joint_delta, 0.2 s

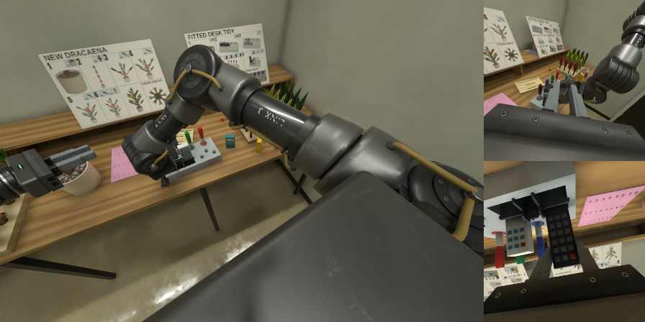R joints 98 -12 -132 84 -58 -42 -166, 664 -5 142, 82 -4 -58, 5 100 0, 45. L joints 81 58 -90 112 -9 14 -101, 566 143 326, 34 -92 -21, -94 -35 0, 19. Torso joints 710. Base. Head -32 52. Camera 114 -40 659, 52 -33 -79, -53 -85 0

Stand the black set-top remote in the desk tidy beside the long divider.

R492497492495506496501490 L501500501501499500501500 T499 B500500500
